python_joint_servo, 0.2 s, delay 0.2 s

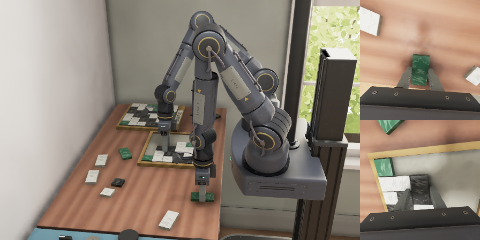R joints -5 49 10 105 -38 35 44, 446 -78 31, 0 12 -99, 0 -99 -12, 47. L joints -21 38 -31 142 -36 3 35, 271 215 20, 0 0 -100, 5 -100 0, 39. Torso joints 528. Base. Camera 189 1340 864, 12 -89 -44, -99 -13 -2
right.servo_j([-0.081, 0.858, 0.169, 1.833, -0.655, 0.604, 0.763])
right.gripper.move(0.047)
left.servo_j([-0.370, 0.662, -0.534, 2.479, -0.626, 0.060, 0.609])
left.gripper.move(0.039)
torso.move(0.528)
base.move(0.000, 0.000, 0.000)

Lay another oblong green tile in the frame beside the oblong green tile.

right.servo_j([-0.091, 0.859, 0.171, 1.828, -0.650, 0.610, 0.769])
left.servo_j([-0.370, 0.540, -0.491, 2.489, -0.625, 0.174, 0.580])
left.gripper.move(0.030)
